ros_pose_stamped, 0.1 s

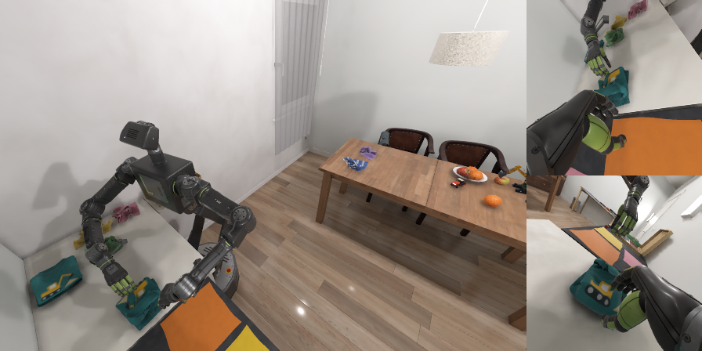R 417 69 823, 4 32 -95, 12 94 32, 56, tips 15 11 124, 21 82 125, 4 83 125, -13 83 122, -28 85 110. L 366 359 890, 0 -1 -100, -23 97 -1, 41, tips 15 -19 124, 21 -75 126, 4 -75 125, -13 -76 121, -28 -77 109. Base. Camera 512 875 1774, -71 -40 -58, -47 88 -4
right_pose: {position: {x: 0.4168, y: 0.0685, z: 0.8234}, orientation: {x: 0.065, y: 0.985, z: 0.161, w: 0.008}}
right_gripper: {position: 0.0563}
right_thumb: {thumb_x: 0.0145, thumb_y: 0.0113, thumb_z: 0.1245}
right_index: {index_x: 0.0213, index_y: 0.0825, index_z: 0.1253}
right_middle: {middle_x: 0.0037, middle_y: 0.0825, middle_z: 0.1250}
right_ring: {ring_x: -0.0127, ring_y: 0.0833, ring_z: 0.1217}
right_little: {little_x: -0.0279, little_y: 0.0851, little_z: 0.1097}
left_pose: {position: {x: 0.3663, y: 0.3592, z: 0.8900}, orientation: {x: -0.116, y: 0.993, z: -0.003, w: 0.001}}
left_gripper: {position: 0.0412}
left_thumb: {thumb_x: 0.0150, thumb_y: -0.0188, thumb_z: 0.1245}
left_index: {index_x: 0.0211, index_y: -0.0748, index_z: 0.1256}
left_middle: {middle_x: 0.0039, middle_y: -0.0751, middle_z: 0.1255}
left_ring: {ring_x: -0.0130, ring_y: -0.0757, ring_z: 0.1215}
left_little: {little_x: -0.0278, little_y: -0.0772, little_z: 0.1094}
base: {forward: 0.0000, left: 0.0000, turn_left: 0.000}

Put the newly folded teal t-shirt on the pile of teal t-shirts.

right_pose: {position: {x: 0.4181, y: 0.0779, z: 0.8063}, orientation: {x: 0.064, y: 0.983, z: 0.173, w: 0.009}}
right_gripper: {position: 0.0565}
right_thumb: {thumb_x: 0.0146, thumb_y: 0.0116, thumb_z: 0.1245}
right_index: {index_x: 0.0212, index_y: 0.0820, index_z: 0.1253}
right_middle: {middle_x: 0.0037, middle_y: 0.0827, middle_z: 0.1250}
right_ring: {ring_x: -0.0127, ring_y: 0.0829, ring_z: 0.1217}
right_little: {little_x: -0.0278, little_y: 0.0846, little_z: 0.1097}
left_pose: {position: {x: 0.3665, y: 0.3593, z: 0.8899}, orientation: {x: -0.116, y: 0.993, z: -0.003, w: 0.001}}
left_gripper: {position: 0.0414}
left_thumb: {thumb_x: 0.0151, thumb_y: -0.0185, thumb_z: 0.1245}
left_ring: {ring_x: -0.0129, ring_y: -0.0754, ring_z: 0.1215}
left_little: {little_x: -0.0278, little_y: -0.0774, little_z: 0.1094}
base: {forward: -0.0001, left: 0.0002, turn_left: 0.000}
